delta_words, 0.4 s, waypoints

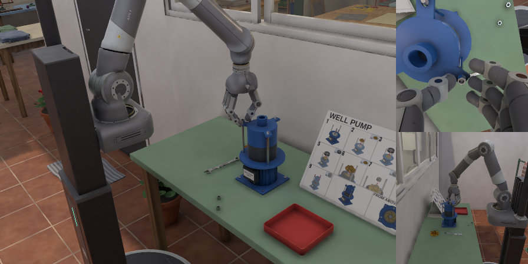R 114 627 1331, 0 100 0, -98 0 -22, 18, tips 0 -22 176, 30 19 178, 0 20 178, -30 19 178. Camera 891, -4 45 89, 100 8 0

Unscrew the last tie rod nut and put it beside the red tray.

R right 0 ccw 1 close 10t500505500i500495500m500495500r500496500
